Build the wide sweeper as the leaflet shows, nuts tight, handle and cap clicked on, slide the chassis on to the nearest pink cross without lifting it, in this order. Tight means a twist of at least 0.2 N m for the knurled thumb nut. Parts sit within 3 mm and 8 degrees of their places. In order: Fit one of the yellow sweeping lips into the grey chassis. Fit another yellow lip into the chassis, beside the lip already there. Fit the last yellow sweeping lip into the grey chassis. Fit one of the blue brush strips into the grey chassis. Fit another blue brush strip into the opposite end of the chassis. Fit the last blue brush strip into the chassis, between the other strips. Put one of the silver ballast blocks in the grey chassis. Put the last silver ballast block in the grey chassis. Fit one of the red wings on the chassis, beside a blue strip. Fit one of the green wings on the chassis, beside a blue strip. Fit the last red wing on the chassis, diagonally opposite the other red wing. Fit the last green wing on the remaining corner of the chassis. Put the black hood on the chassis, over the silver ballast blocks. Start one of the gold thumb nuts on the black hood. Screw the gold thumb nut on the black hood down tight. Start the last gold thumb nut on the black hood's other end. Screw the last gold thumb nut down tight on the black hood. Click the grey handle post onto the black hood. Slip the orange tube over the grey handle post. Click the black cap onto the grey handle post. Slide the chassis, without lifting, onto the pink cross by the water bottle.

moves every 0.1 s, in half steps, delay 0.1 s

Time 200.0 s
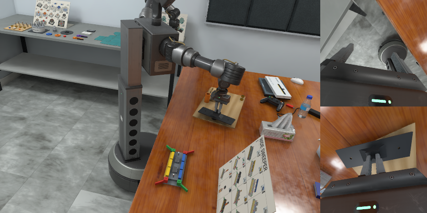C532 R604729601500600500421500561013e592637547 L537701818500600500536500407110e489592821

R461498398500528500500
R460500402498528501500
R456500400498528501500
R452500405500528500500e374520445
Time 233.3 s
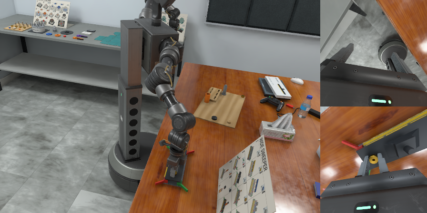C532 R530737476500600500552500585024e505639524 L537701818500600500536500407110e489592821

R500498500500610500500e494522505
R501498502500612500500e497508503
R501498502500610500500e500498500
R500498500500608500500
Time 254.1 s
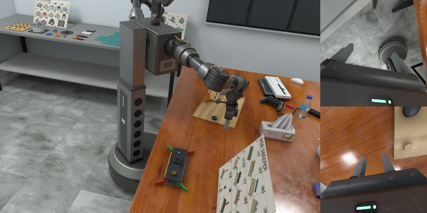C532 R616734578500600500533500594043e575639539 L506701825500600500555500416110e458592818

R549498594502464499500
R552500599502464499500
R549500598500466500500
R549500598500468500500e588498577
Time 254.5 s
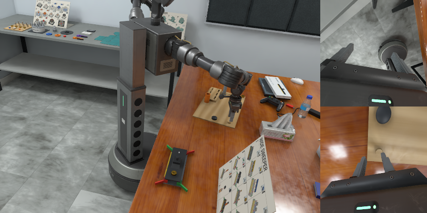C532 R627734599500600500506500600043e595640550 L506701825500600500555500416110e458592818

R551498597500472500500e582492582
R551498597500476500500
R549500598500478500500
R549500598500478500500
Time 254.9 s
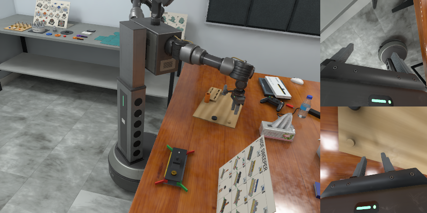C532 R639734623500600500484500599043e617639573 L506701825500600500555500416110e458592818

R550498600502478499500
R549500598500476500500e548496599
R550500596500470500500e542494602
R549498592502466499500e535494597
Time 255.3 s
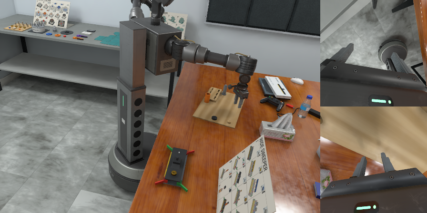C532 R650734644499600500465500594043e628639595 L506701825500600500555500416110e458592818

R546498591502462499500
R545498589499462498500
R544500588499462498500
R547498588500462500500
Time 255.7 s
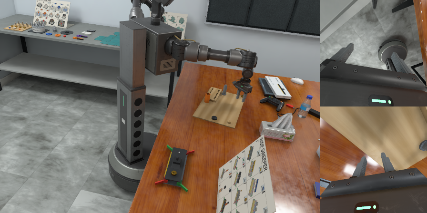C532 R659734662500600500443500582043e632639611 L506701825500600500555500416110e458592818

R547496588500464500500
R545494589502464499500
R540494580501466497500
R535498565499472498500
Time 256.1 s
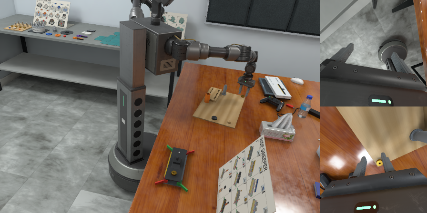C532 R669733682499600500421499561043e632640641 L506701825500600500555500416110e458592818

R522508545499480498500
R511518521501490497500
R505514506502496499500
hold
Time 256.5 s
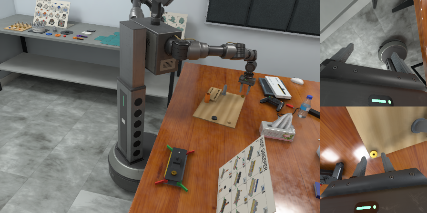C532 R672735689500600500415500553043e629642651 L506702825500600500555500416110e458592818

hold
hold
hold
hold
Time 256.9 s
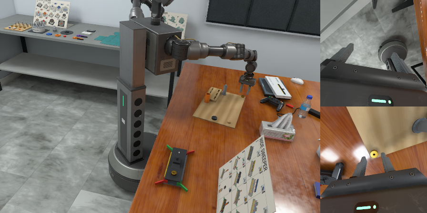C532 R673735689500600500415500553043e629643651 L506701825500600500555500416110e458592818

R501510502
R499520503
R497528504
R501530502
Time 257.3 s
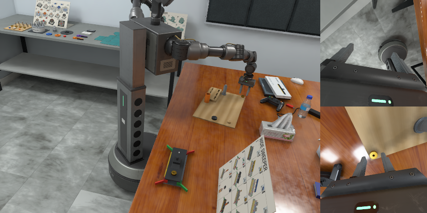C532 R672739689500600500415500553043e628645653 L506701825500600500555500416110e458592818

R500528500
R500522500
hold
R500504500
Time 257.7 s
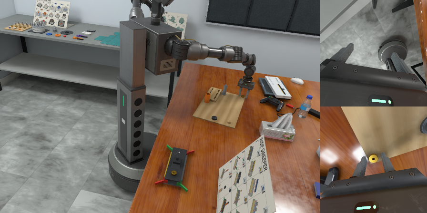C532 R672744689500600500415500553043e627649655 L506701825500600500555500416110e458592818

hold
R500500500500500500460
R500500500500500500460
R500500500500500500460
R500500500500500500469
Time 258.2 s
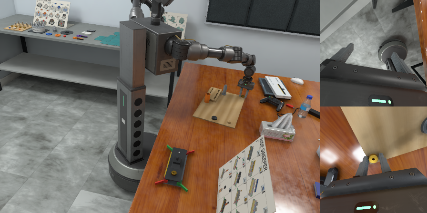C532 R673744690500600500415500553026e627649655 L506701825500600500555500416110e458592818

hold
hold
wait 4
R499484498
R496468493500498500500e512464476
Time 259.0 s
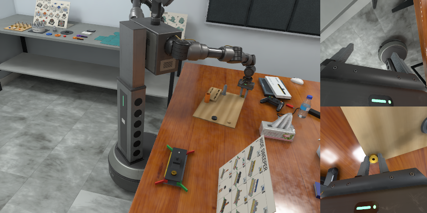C532 R672743690500600500415500553025e628648654 L506701825500600500555500416110e458592818

R484464477500490500500
R472470458500480500500
R461480439500472500500
R452492426501466502500
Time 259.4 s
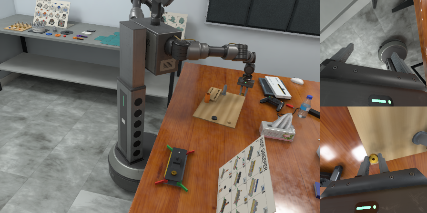C532 R668737683501600500410501544025e631641644 L506701825500600500555500416110e458592818

R448498423501464502500
R447500421498462501500
R446500420498462501500e497480410
R447500421501464502500e491484411
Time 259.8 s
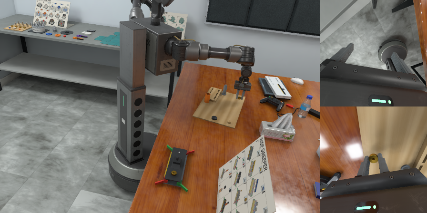C532 R656736664501600500401501515025e632635617 L506701825500600500555500416110e458592818

R447500421501464502500e486488415
R446500420499462503500e483500412
R449500421498462501500e478508412
R449500421500464500500
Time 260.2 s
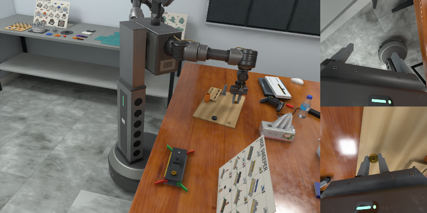C532 R645736647500600500401500487025e629635598 L506701825500600500555500416110e458592818

R447500421500464500500
R447500421500462500500
R447500421500462500500e458512416
R448500419498464501500e452514417
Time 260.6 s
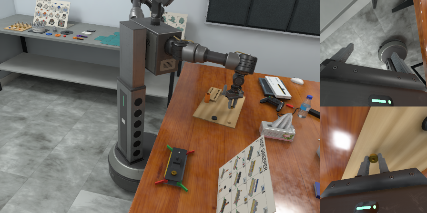C532 R633736630501600500409501459025e620636579 L506701825500600500555500416110e458592818

R449500421498464501500
R449500421501464502500
R449500421500464500500
R447500421500462500500
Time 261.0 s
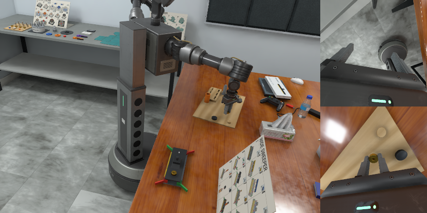C532 R624736615500600500421500439025e611638566 L506701825500600500555500416110e458592818

R447500421498462501500
R446500420498462501500
R447500421500464500500
R447500421500464500500
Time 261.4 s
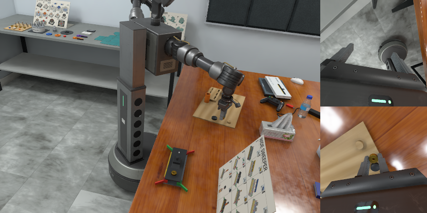C532 R612736598500600500441500419025e594641550 L506701825500600500555500416110e458592818

R447500421500464500500e401496447
R445500422500462500500e399492455
R443500423500462500500e393496460
R442500429500464500500e392500467
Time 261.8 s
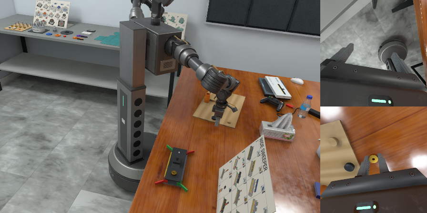C532 R600736581500600500465500406025e572641537 L506701825500600500555500416110e458592818

R440500429498464501500e392498472
R438500430498462501500e394494480
R437500429500462500500e392492490
R435498429500462500500e392486494
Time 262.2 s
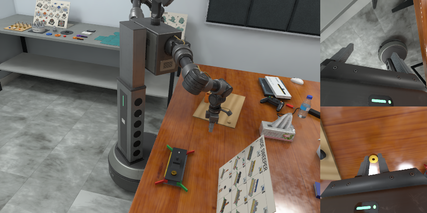C532 R585736564500600500496500400025e543640531 L506701825500600500555500417110e458592818

R436498431499462498500e398484502 Le498500501
R434500430500462500500e403482506
R435500432500464500500
R436498431500462500500e437452512
